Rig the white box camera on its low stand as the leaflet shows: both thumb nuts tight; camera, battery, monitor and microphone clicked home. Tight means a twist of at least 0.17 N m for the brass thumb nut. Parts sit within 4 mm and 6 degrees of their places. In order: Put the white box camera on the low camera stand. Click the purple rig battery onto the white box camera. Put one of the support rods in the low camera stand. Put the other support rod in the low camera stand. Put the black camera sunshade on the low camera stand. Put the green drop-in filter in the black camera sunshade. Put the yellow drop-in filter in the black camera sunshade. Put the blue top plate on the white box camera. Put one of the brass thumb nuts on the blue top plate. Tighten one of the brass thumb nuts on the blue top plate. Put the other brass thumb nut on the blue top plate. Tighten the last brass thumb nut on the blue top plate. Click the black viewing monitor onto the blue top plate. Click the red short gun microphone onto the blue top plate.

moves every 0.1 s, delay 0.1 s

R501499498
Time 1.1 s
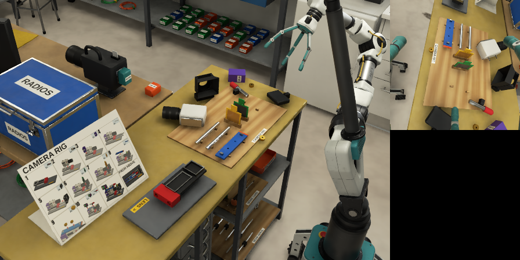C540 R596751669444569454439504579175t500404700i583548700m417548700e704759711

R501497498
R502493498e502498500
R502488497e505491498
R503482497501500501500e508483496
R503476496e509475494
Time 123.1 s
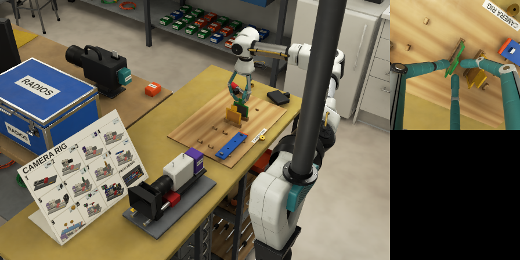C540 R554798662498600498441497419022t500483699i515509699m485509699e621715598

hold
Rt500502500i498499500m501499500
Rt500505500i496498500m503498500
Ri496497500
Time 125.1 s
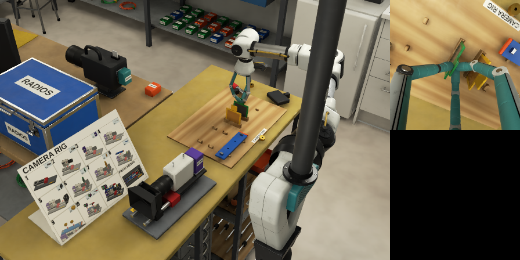C540 R554798662498600497441497419001t500491699i505504699m496503699e621715598

R501477498
R501473497
R500474498
R500479497
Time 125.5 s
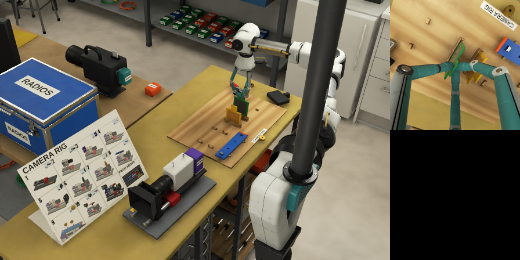C540 R554791662498600498441497419001t500491699i505504699m496503699e622714597

R500487498
R500492498
hold
hold
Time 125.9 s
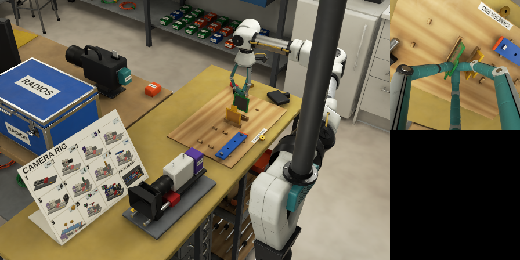C540 R554788662498600497441497419001t500491699i505504699m496503699e622713597

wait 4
R500498497
hold
hold
hold
R499492495502500500500
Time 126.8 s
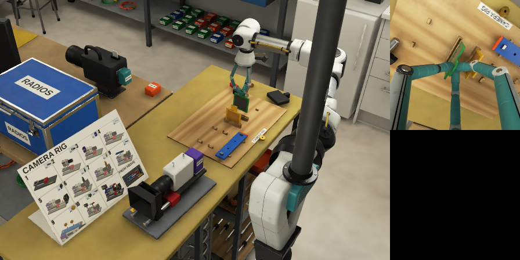C540 R554788661498600497441497419001t500491699i505504699m496503699e622713597

R497485491504500501500
R493471484507500502500
R490459477510501503500m508494496
R486447471513501504500
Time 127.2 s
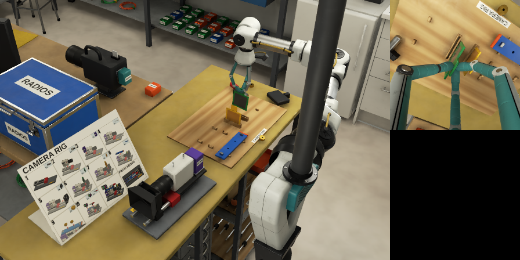C540 R552781658497600504441501419001t500491699i505504699m496503699e626714596

R484439467516501504500
R483435465517500505500
R483435465517500505500i491494495
R483435465516501506500
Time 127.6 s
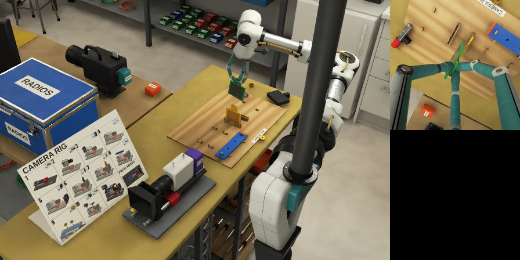C540 R547762650492597521440512421001t500491699i505504699m496503699e632716593

R483435465515501506500
R483435465515500507500
R482436465514500507500
R481441463513500507500e499486499
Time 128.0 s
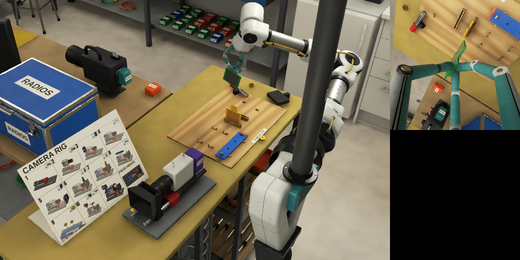C540 R541742640485592537439521424001t500491699i505504698m496503699e633714593

R479449460511500507500
R475464454508499507500
R471478448504499507500
R467491442500498507500t499508497i491494497m507495497
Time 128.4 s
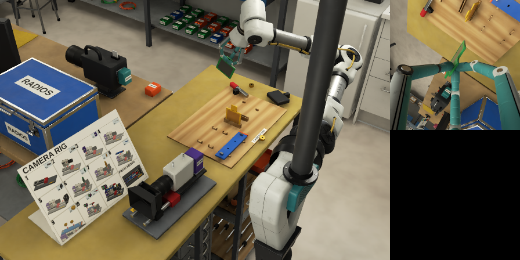C540 R533729628478586547437524426001t500491699i505504698m496503699e630708593

R464499439497498507500
R463503437495498506500
R463505437494498506500e484482503
R463505437493498506500e481479502
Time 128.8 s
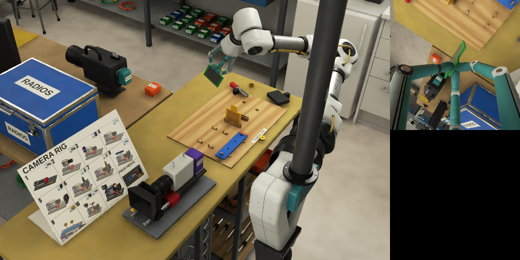C540 R521729609471585543437517424001t500491699i505504699m495504699e624702595

R463505437493498506500e480478502
R463505437492498506500e477478502
R463505437492497506500e474478501
R463506438492497506500e471479500
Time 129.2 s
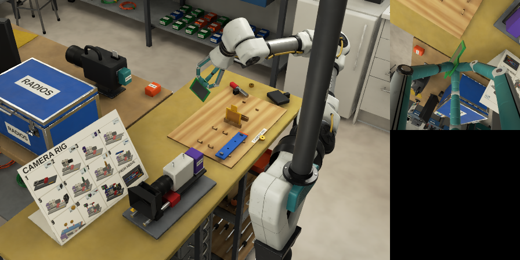C540 R509731589465586536438508422001t500491699i505504699m495504699e616693595

R463505438492497506500e470480500
R463505437491498505500e465479499
R462505437490498503500e461476497
R461505437489498499500e453474495
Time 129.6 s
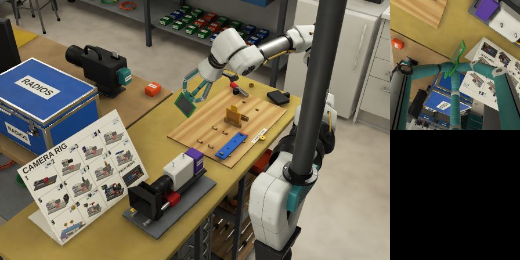C540 R497733570460587528439498420001t500491699i505504699m495504699e603685595

R461506439488498495500e447472491
R461509440487498491500
R461514442486499487500
R462521444487499485500
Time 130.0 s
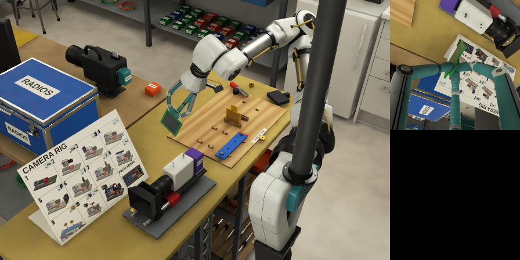C540 R485737551467593515440492420001t500491699i505504699m495504699e584675591

R463528446489500484500e428490481
R464533447491500483500e426495478
R465536448492500482500e425500474
R467536451493500483500e427506472
